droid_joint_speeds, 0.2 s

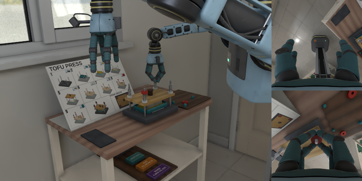R joints 49 97 -57 110 -88 81 -6, 375 -466 146, 0 0 -100, -94 -35 0, 0, tips 19 -9 131, 19 7 130, -19 8 131, -19 -7 130. L joints 118 24 -99 80 -65 97 -34, 495 86 347, 0 0 -100, 0 -100 0, 112, tips 19 66 131, 19 -66 131, -19 -66 131, -19 66 131. Torso joints 688. Base. Camera 335 778 489, 11 -95 -31, -99 -10 -3

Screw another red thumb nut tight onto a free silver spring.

[-0.01, 0.00, 0.01, -0.01, 0.01, 0.01, 0.38, 1.00, 0.000, 0.000, 0.000, 0.000, 0.000, 0.000, 0.000, 0.000, 0.000, 0.000, 0.000, 0.000, 0.00, 0.00, 0.00, 0.00, 0.00, 0.00, 0.00, 0.00, 0.000, 0.000, 0.000, 0.000, 0.000, 0.000, 0.000, 0.000, 0.000, 0.000, 0.000, 0.000, 0.000, 0.000, 0.000, 0.00]
